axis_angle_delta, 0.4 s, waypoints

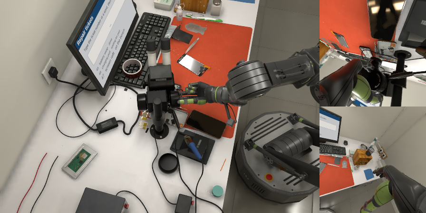R 359 28 1264, 0 0 -100, 100 0 0, 96, tips 15 -12 123, 21 106 124, 4 106 125, -13 107 122, -28 104 102. L 258 566 913, 41 91 -3, -62 30 72, 76, tips 15 -1 124, 23 -93 125, 6 -93 125, -10 -40 65, -22 -40 59. Camera -254 903 1926, 45 -22 -87, -49 -87 -3

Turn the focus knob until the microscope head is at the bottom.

right position: 0.0 0.0 0.0; rotation: -0.80 0.55 -0.25 0.1
left position: -0.1 -0.1 -0.1; rotation: -0.47 -0.88 -0.01 48.3; gripper: 7.6; thumb: 0.0 0.1 0.0; middle: 0.1 0.0 0.0; ring: 0.0 0.0 0.0; little: 0.0 0.0 0.0
